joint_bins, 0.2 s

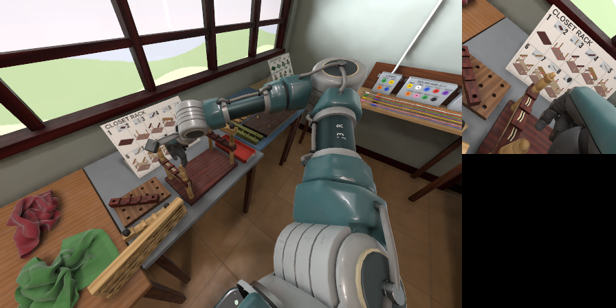R joints 123 61 -124 123 68 -57 63, 509 -178 272, -1 1 -100, 99 11 -1, 20, tips 15 22 124, 15 72 125, 7 43 74, -10 41 66, -21 39 60. Torso joints 725. Base. Camera 113 -60 670, 53 -48 -70, -67 -74 0

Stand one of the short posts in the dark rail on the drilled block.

121 127 127 128 120 131 132 38 128 133 127 128 123 127 128 128 127 128 128 127 128 128 127 128 128 128 128
